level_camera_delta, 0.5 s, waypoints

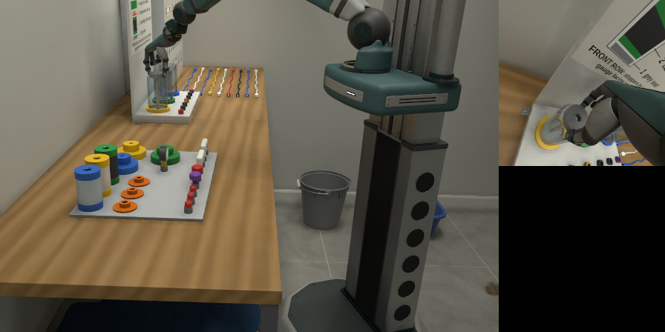R -313 353 1751, 0 100 0, -87 0 50, 32, tips 15 14 124, 16 78 126, 6 45 62. Base. Camera 518, 1 37 93, 100 -3 0

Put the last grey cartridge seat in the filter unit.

R500500500500500500509t500494500i500508500m500500507 B500500500
